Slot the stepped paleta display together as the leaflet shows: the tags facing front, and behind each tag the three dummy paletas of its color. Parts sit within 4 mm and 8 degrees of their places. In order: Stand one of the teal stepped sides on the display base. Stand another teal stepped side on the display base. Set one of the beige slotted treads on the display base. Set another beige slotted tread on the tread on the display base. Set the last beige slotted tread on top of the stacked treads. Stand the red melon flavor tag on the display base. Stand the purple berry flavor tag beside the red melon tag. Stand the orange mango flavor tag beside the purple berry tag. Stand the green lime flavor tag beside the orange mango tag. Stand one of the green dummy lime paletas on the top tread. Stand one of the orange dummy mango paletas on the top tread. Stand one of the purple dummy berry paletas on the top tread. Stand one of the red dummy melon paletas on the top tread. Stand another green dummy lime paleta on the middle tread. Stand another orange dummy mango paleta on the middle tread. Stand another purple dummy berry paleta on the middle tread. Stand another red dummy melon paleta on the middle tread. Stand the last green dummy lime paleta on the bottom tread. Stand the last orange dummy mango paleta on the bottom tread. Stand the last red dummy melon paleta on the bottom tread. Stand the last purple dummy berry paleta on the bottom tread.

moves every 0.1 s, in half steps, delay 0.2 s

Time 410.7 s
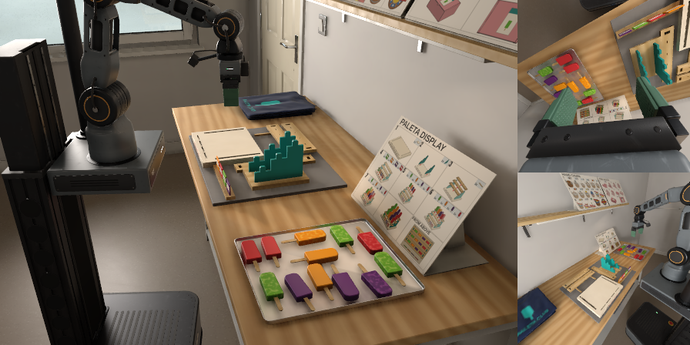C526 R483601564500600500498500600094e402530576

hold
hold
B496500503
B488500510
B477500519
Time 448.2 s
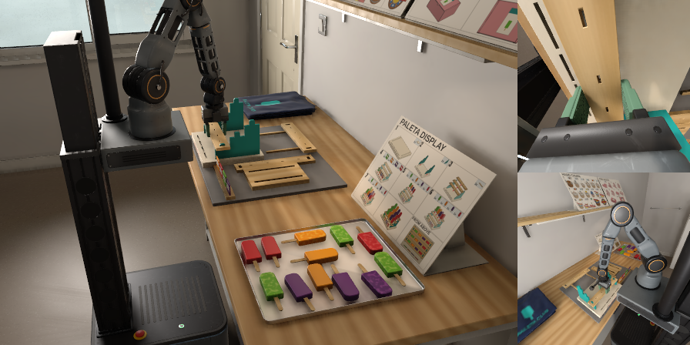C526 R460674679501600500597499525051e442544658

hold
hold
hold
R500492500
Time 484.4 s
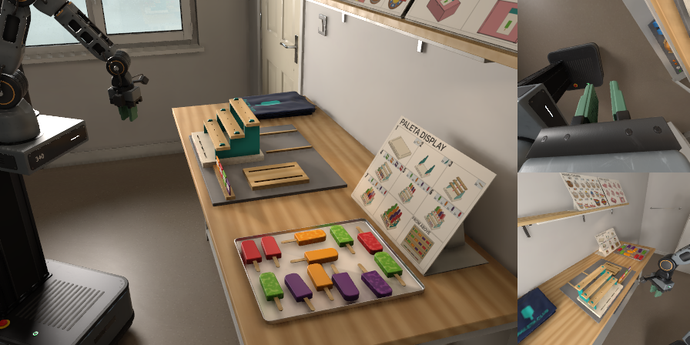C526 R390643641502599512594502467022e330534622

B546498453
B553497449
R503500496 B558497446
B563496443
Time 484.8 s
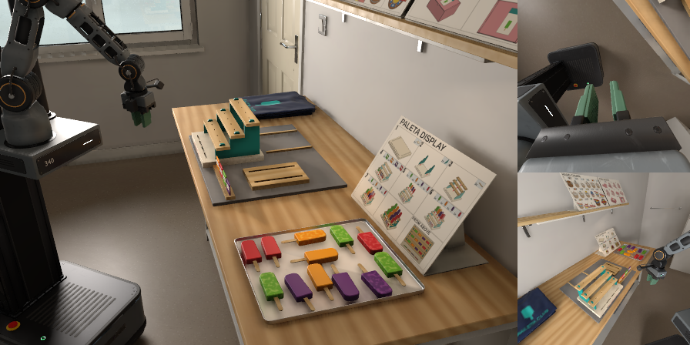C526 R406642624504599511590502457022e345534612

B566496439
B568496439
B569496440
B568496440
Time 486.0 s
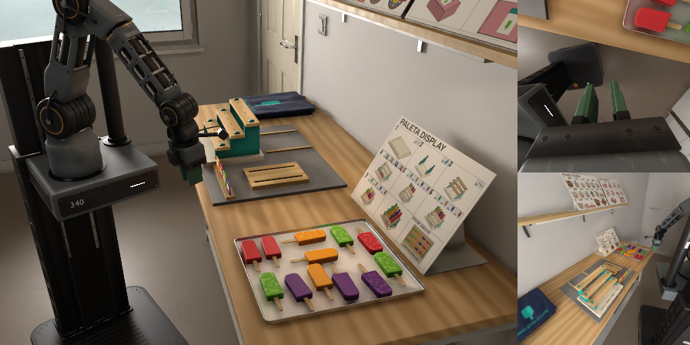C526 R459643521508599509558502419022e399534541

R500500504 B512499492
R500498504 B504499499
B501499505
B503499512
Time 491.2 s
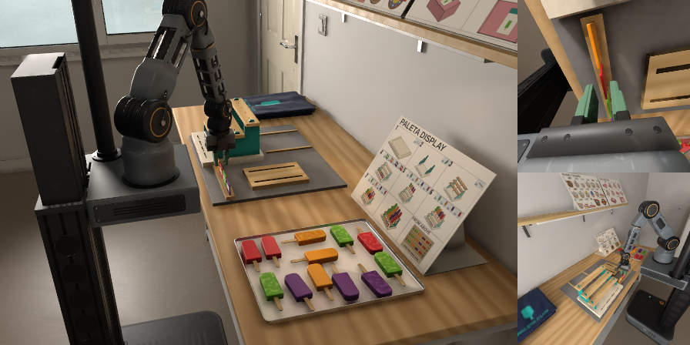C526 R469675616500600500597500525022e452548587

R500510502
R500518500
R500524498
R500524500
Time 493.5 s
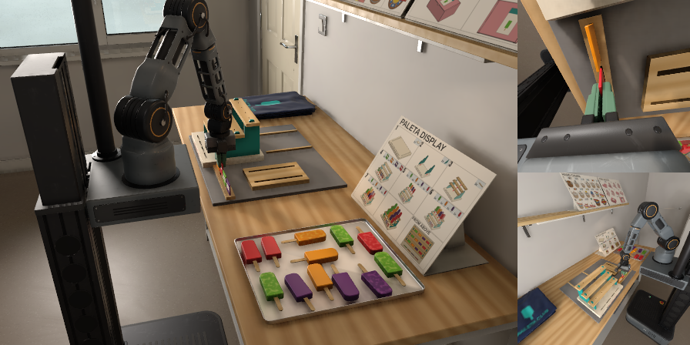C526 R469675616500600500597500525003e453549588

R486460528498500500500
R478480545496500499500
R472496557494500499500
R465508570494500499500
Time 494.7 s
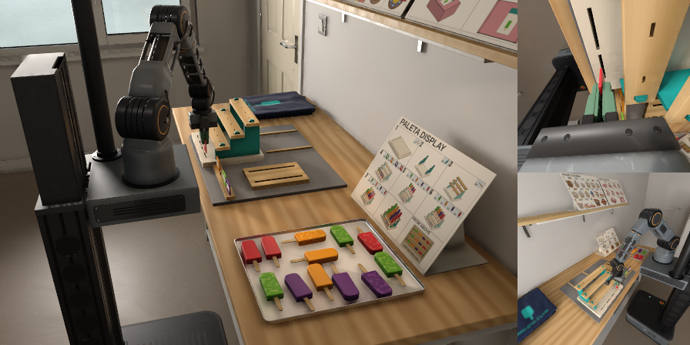C526 R451671652503600490597500525003e439557601

hold
R500500500
hold
hold
R498504500
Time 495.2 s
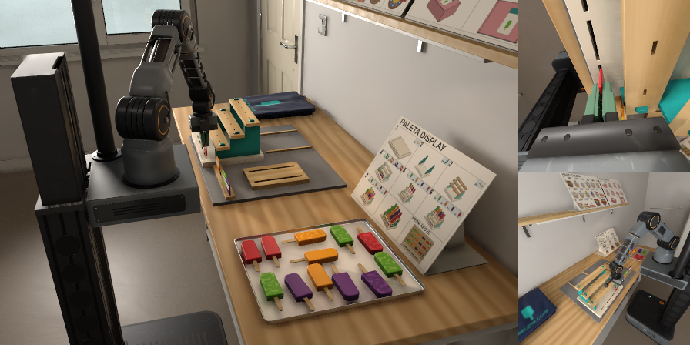C526 R451674654502600491597500525003e439560604

R496508499
R498508500
R500506500
R500504500
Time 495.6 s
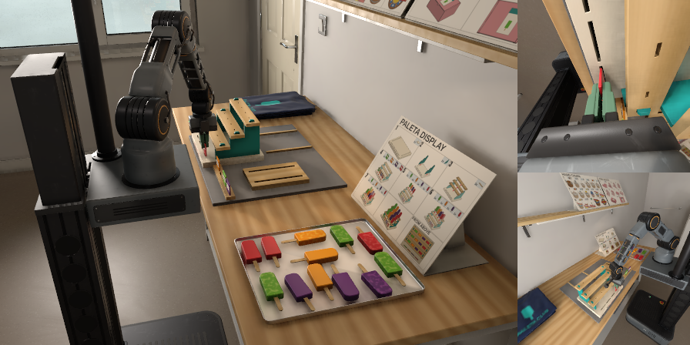C526 R451675654502600491597500525003e439561605

R500504500
R498502502
R499502504
R500502502504500501500
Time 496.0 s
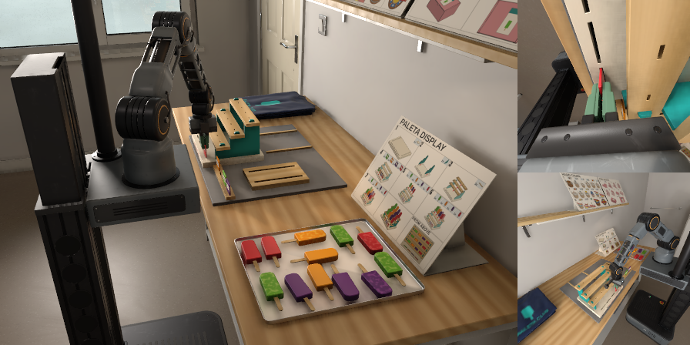C526 R451676654502600491597500525003e439562605

R500502498510500502500
R500502498513500505500
R500502498513500505500
R500506498
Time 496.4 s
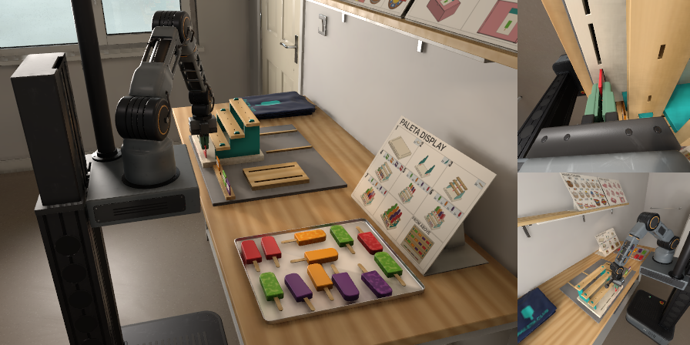C526 R451676654501600496597500525003e439561605

R500508498
R500510498
R500508498
R500506500
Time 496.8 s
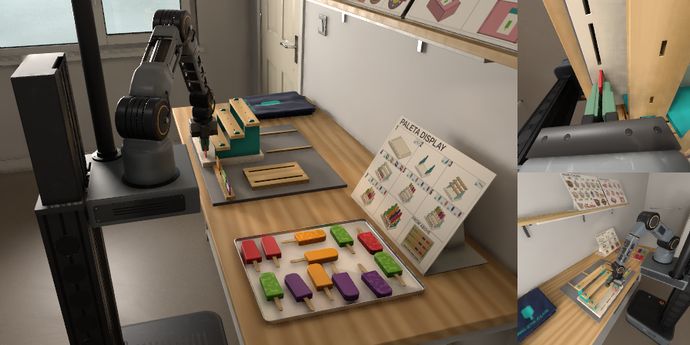C526 R451678653500600500597500525003e440560604

R500506500
hold
hold
R500500500500500500519
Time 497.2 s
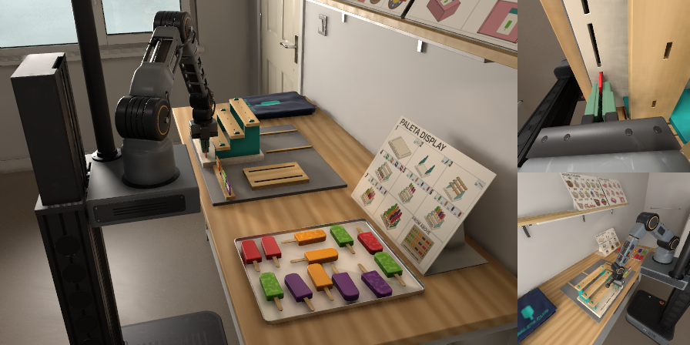C526 R451679653500600500597500525003e440561605

hold
hold
hold
hold
hold
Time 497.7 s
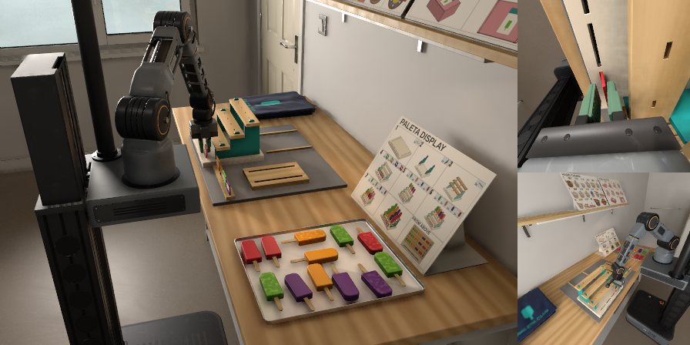C526 R451679653500600500597500525019e440561605

R500496500
R500478500
R501456496
R505450487
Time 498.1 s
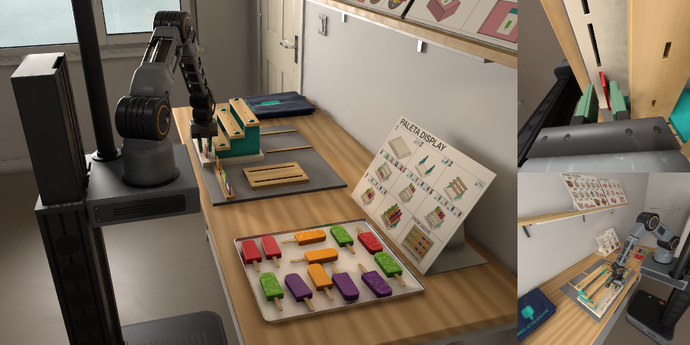C526 R451678653500600500597500525022e440561605

R509454475
R518466453
R526478432
R535492411
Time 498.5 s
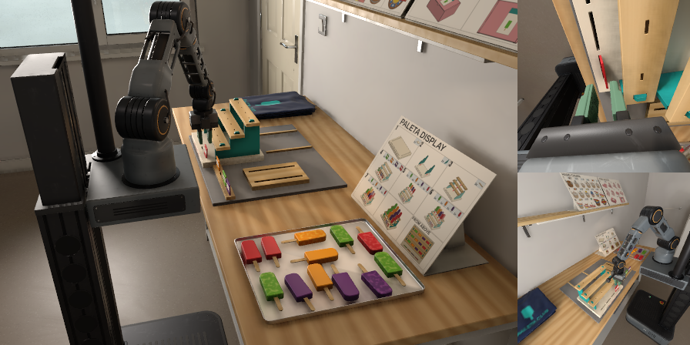C526 R452668649500600500597500525022e440554598

R537502401
R538506398
R540506396
R540508398
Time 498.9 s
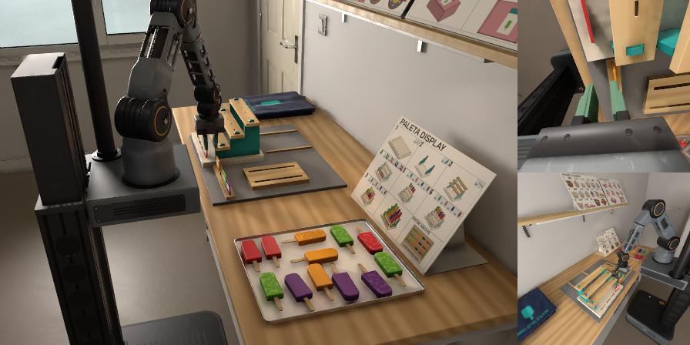C526 R460667629500600500597500525022e443546589

R538508398
R538508398
R537510401
R534512415
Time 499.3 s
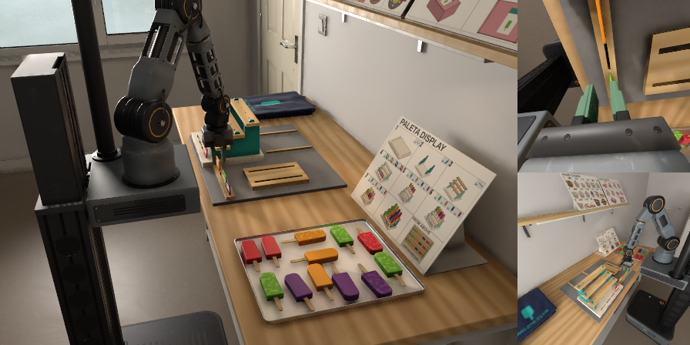C526 R468669606499600500597500525022e449542579

R527516430
R518524455
R509526475
R506518491
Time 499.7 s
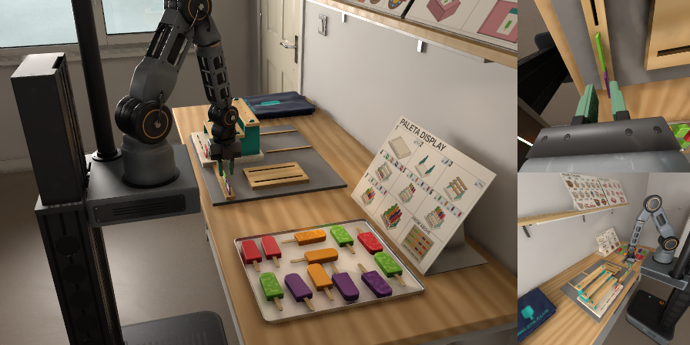C526 R475672589500600500597500525022e457541572

R502506498
hold
hold
R504504501
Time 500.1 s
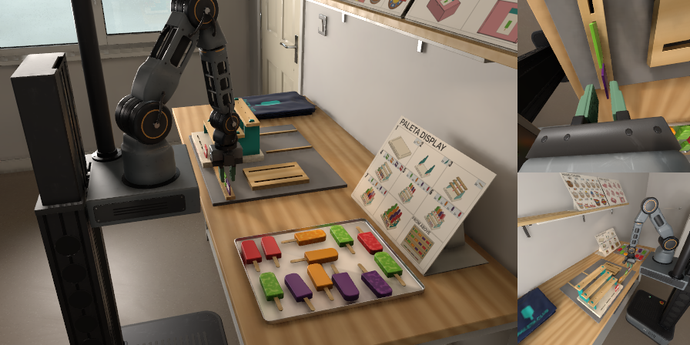C526 R476675587500600500597500525022e461544573

R506510501500498498500
R504520501
R500526500
R500524500
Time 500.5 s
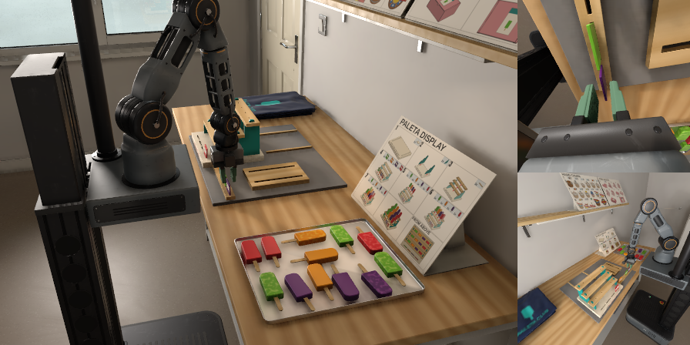C526 R477677587501600500597499526022e461544574

R500520500
hold
R500502500
R500500500
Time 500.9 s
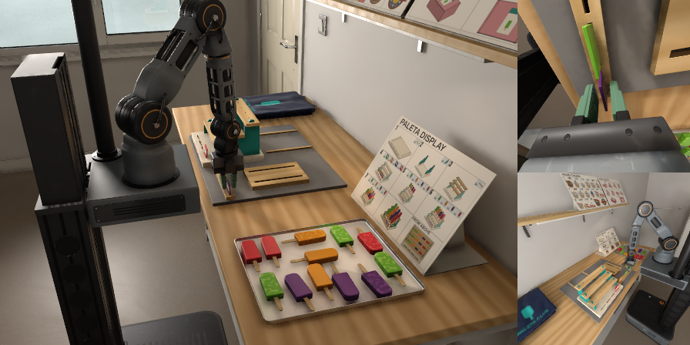C526 R477682587501600500597499526022e465549577

R500500500500500500478
hold
hold
hold
hold
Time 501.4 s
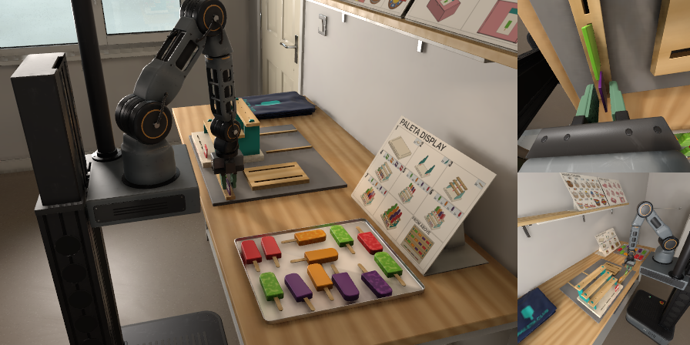C526 R477682587501600500597499526016e466549577

hold
hold
hold
R500478500
R500454500
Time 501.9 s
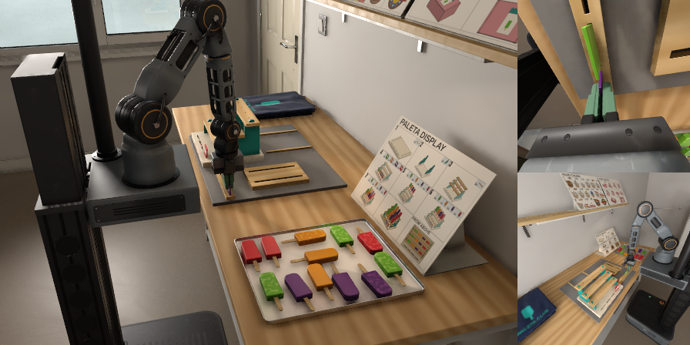C526 R477682587501600500597499526003e466549577

R499438504
R496432507
R492438519
R487454532498500500500
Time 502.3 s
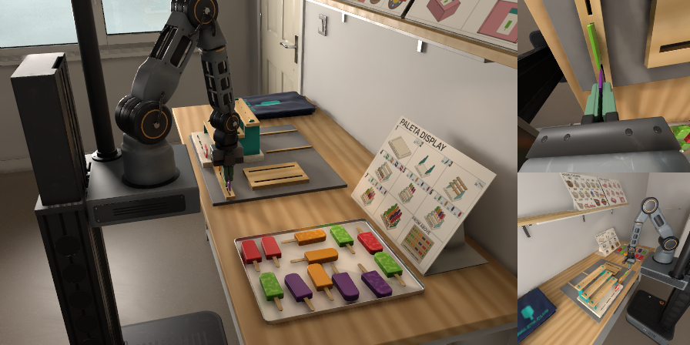C526 R477673588501600500597499526003e459542572

R479470551
R474482568498502502500
R467492581498500502500
R461498590498500500500
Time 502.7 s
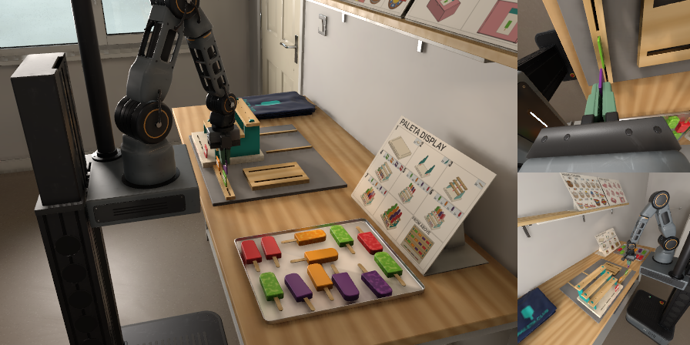C526 R473662595501600499597499526003e449536568

R460498594498500500500
R460498596498500500500
R460498596498500502500
R460498596498500502500
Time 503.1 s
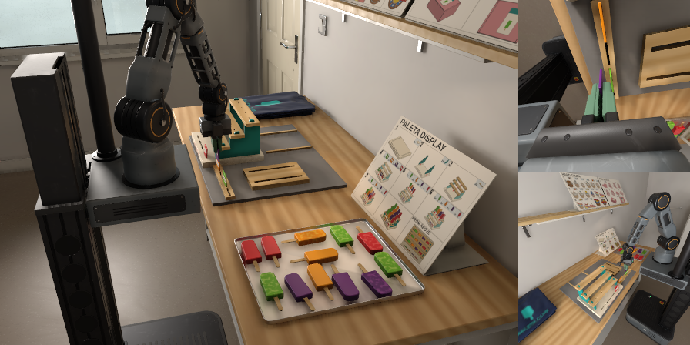C526 R465661614502600497597499526003e444539576

R460498596498502500500
R460498596498500500500
R460498594498500500500
R460500592498500500500
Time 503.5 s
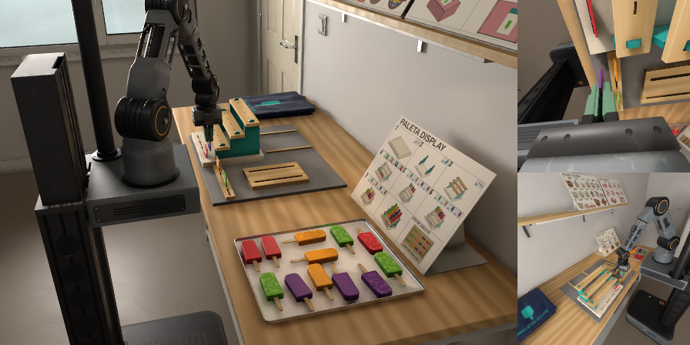C526 R456660635502600494597500525003e440544587

R464502586498500500500
R470506577
R479516563500500500500
R490528547
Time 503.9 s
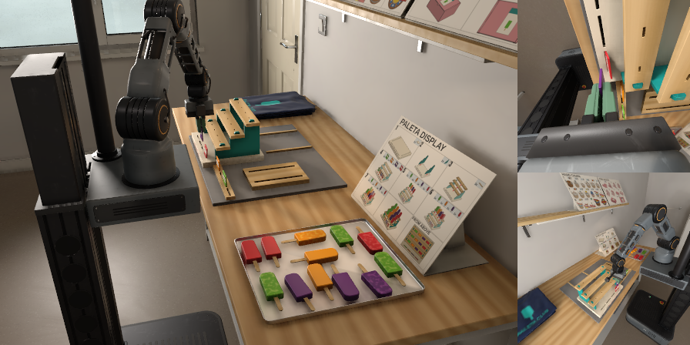C526 R448659655503600492597500526003e436553598

R502544531500500500500
R510554520
R512550511500500500500
R511538504
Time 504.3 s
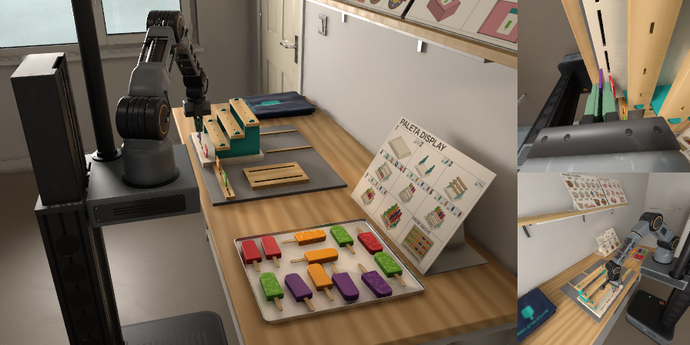C526 R445665666503600491597500525003e435562606

R506520501
R502506498
hold
hold
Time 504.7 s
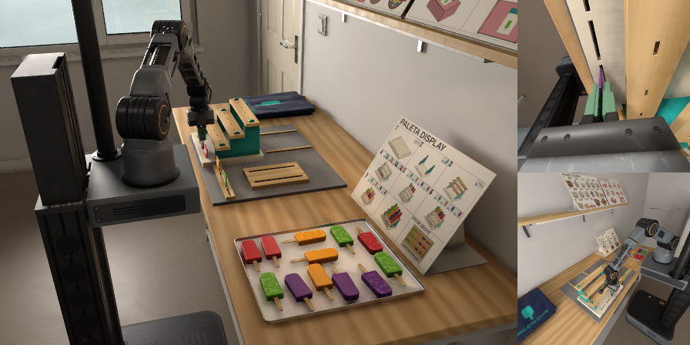C526 R447674668502600491597500525003e437568610

hold
R500502500
R498506500
R498508500
R500506500
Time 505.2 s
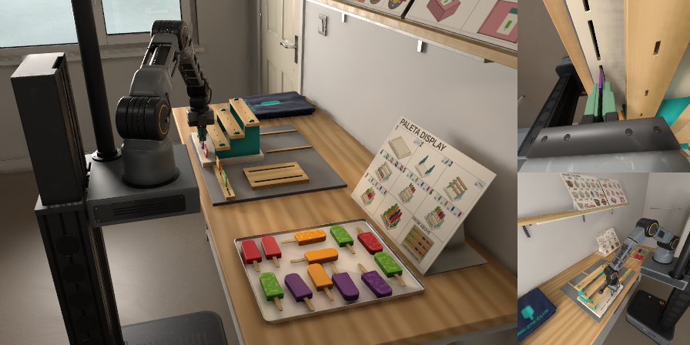C526 R447674668503600491597500525003e437568610

R500504500
R500504500
R499502504
R499502504502500500500
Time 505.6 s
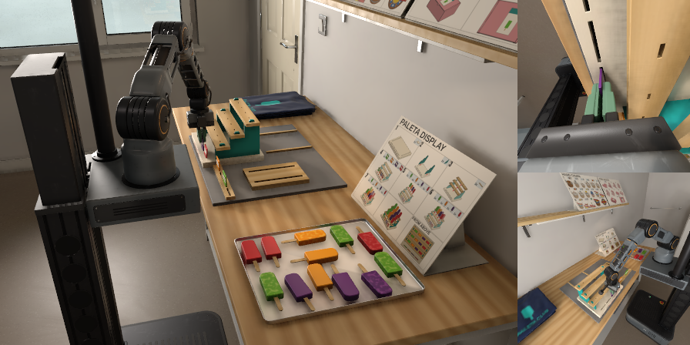C526 R447675668503600491597500525003e437569610

R500502502506500501500
R500502498512500502500
R501502496514500503500
R503502496512500502500
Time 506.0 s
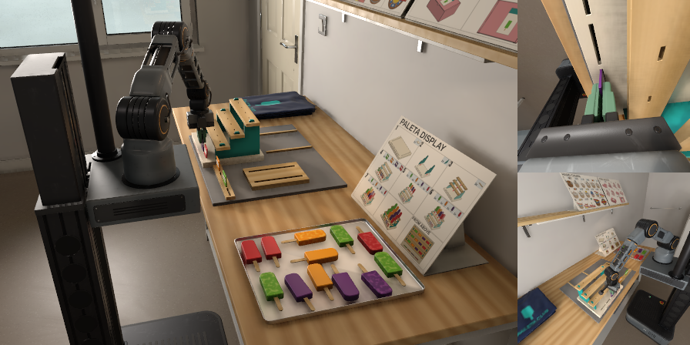C526 R447676668502600494597500526003e437569610

R500504498505500503500
R500508498
R500510498
R500508498
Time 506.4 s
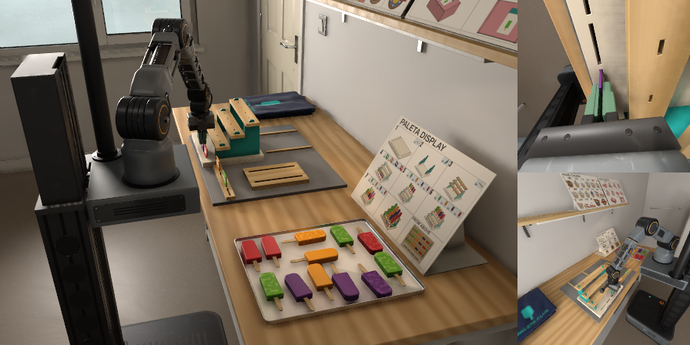C526 R447677668500600501597500525003e438567609

R500508500
R500506500
hold
hold
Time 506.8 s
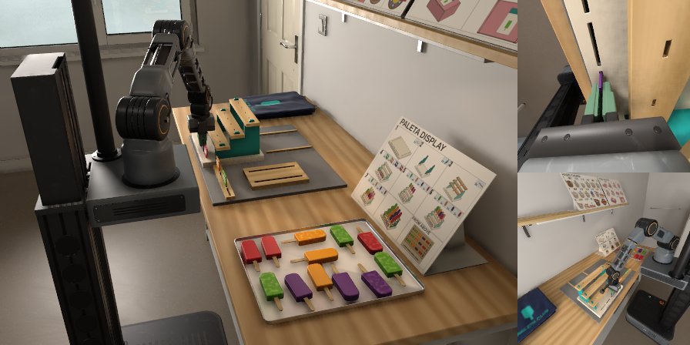C526 R447679668500600501597500525003e438568610

R500500500500500500519
hold
hold
hold
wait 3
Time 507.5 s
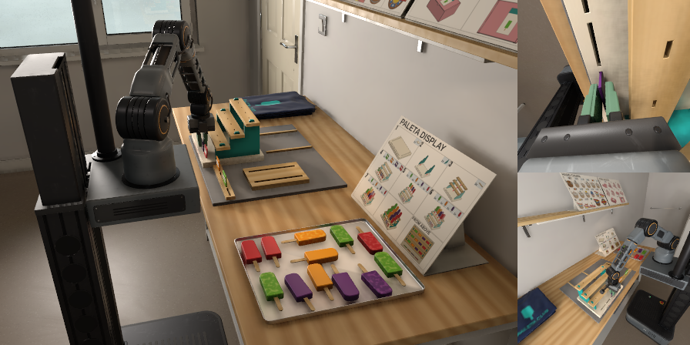C526 R447679668500600501597500525015e438568610

hold
R500490500
R500472500
R501460496
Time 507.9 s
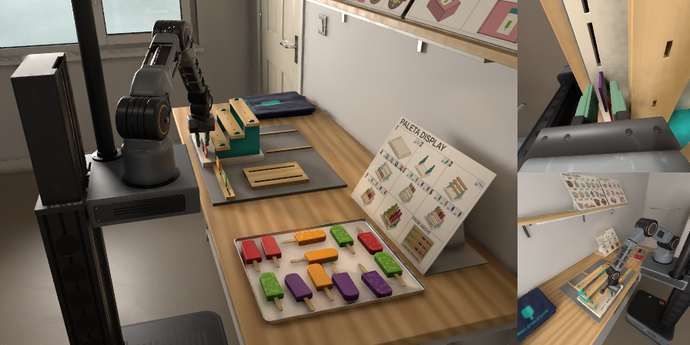C526 R447679668500600501597500525022e438568610

R504460489
R512466474
R522470455
R531472437
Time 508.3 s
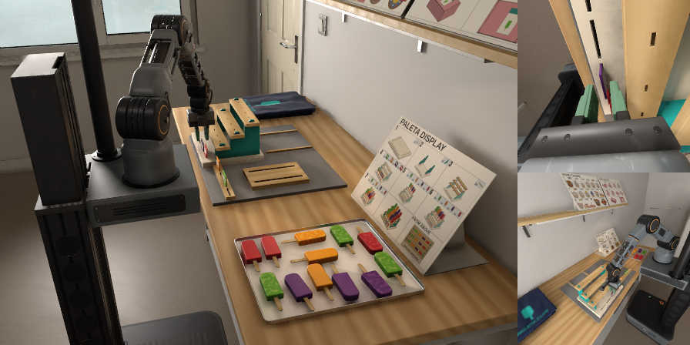C526 R447672666500600501597500525022e438563607

R536476424
R540480416
R541484412
R537494420
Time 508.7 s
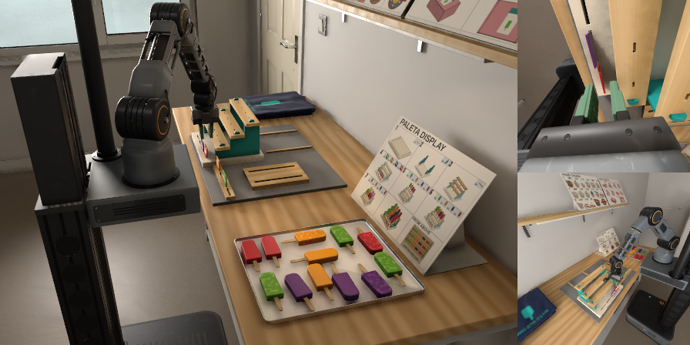C526 R454666654500600501597500525022e440554598

R530508433
R525524448
R518538463
R511542478
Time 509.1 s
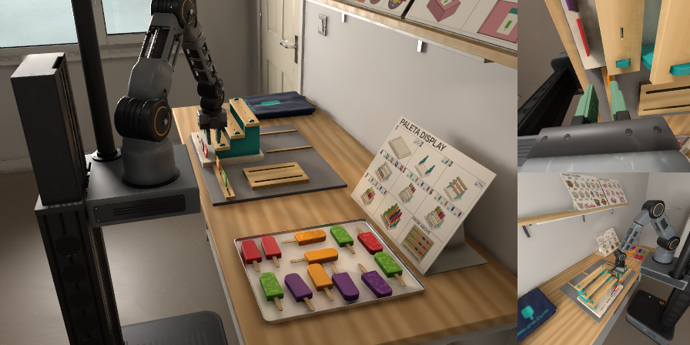C526 R462665636500600501597500525022e444547589

R504538489
R501528496
hold
hold
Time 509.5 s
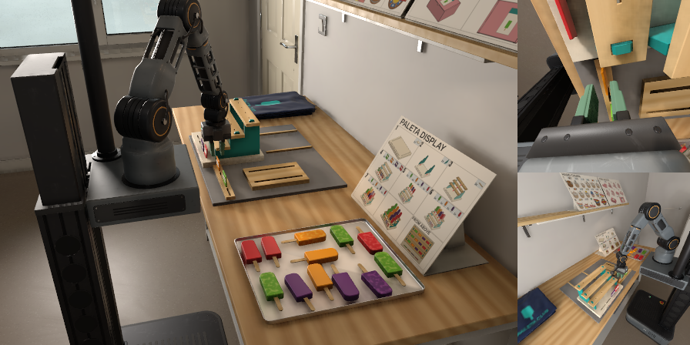C526 R464673631500600501597500525022e448550592

hold
hold
R502504500
R504510499500500498500
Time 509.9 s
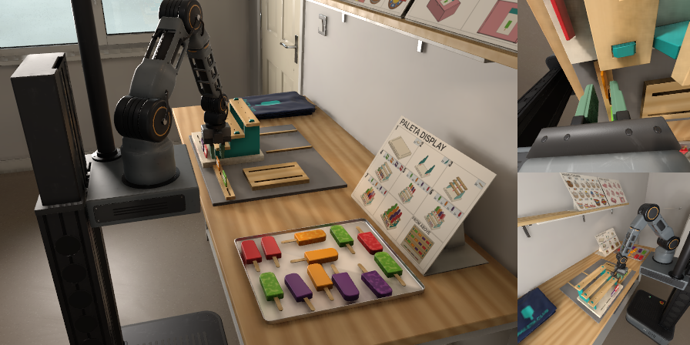C526 R464675631500600501597500525022e448551593

R504520499
R500526500
R500524500
R500520500
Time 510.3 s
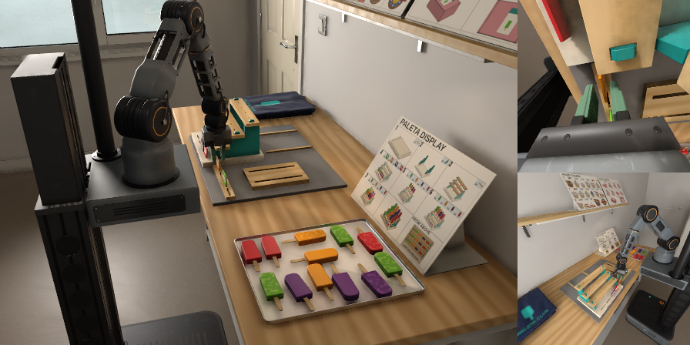C526 R465678631501600501597499526022e449553594

R500512498
hold
hold
R500500500500500500478
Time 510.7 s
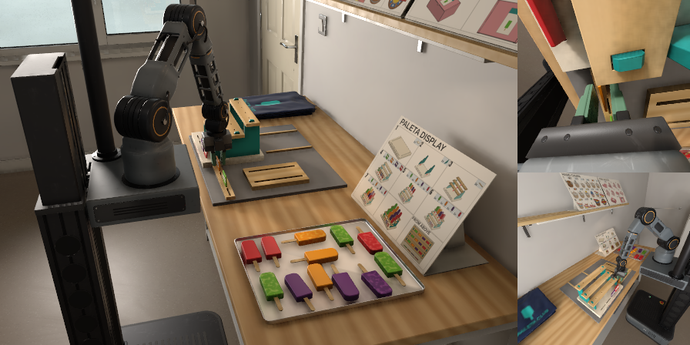C526 R465682631501600501597499525022e450556597

hold
hold
hold
hold
hold
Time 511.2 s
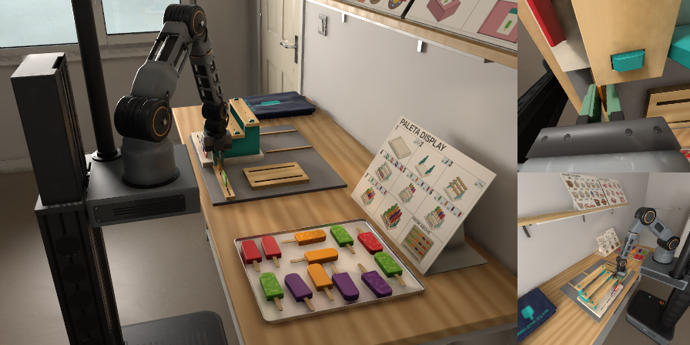C526 R465682631501600501597499525008e450556597

hold
hold
R500476500
R500450502
R497428504
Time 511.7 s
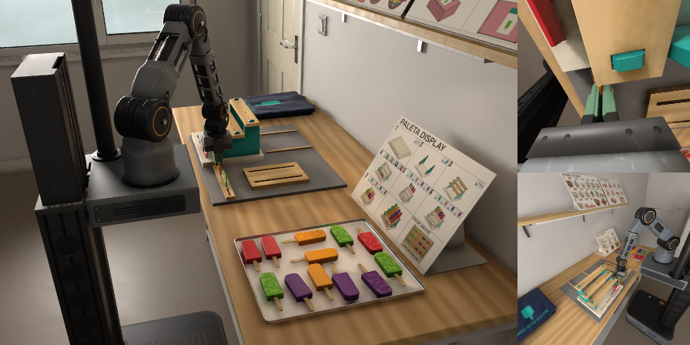C526 R465682631501600501597499525003e450556597

R496414509
R489410522498500502500
R483420533
R476436548496500499500
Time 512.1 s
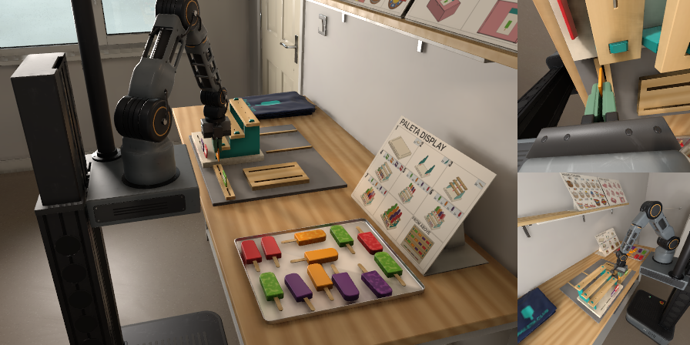C526 R464667632501600501597499525003e446547588

R469456559496500499500
R465476570496500499500
R465494572496500499500
R469504561496500499500
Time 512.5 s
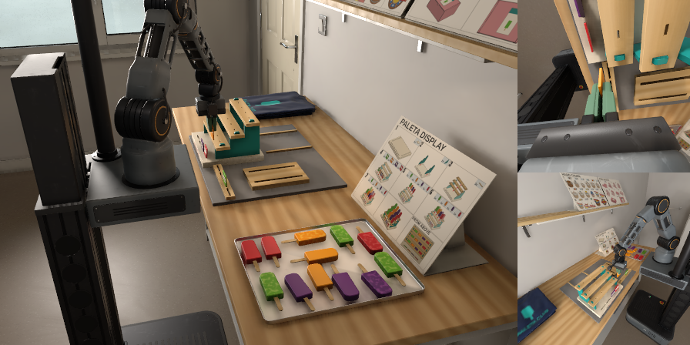C526 R459652641501600499597499525003e440543585

R474508548
R480508539500500500500
R482510539498500500500
R474520554
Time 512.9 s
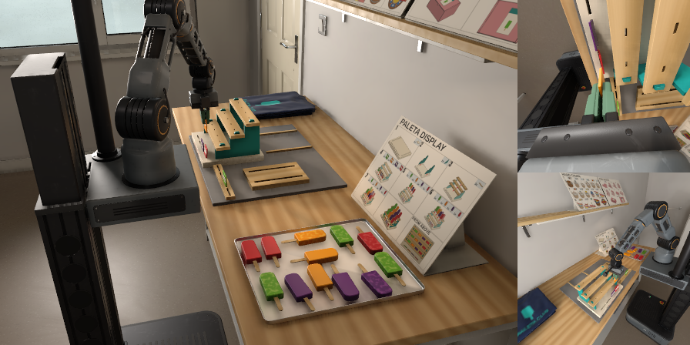C526 R452652655502600495597500525003e438549594

R467530569496500499500
R468542577496500499500
R472552576498500500500
R481560561498500500500
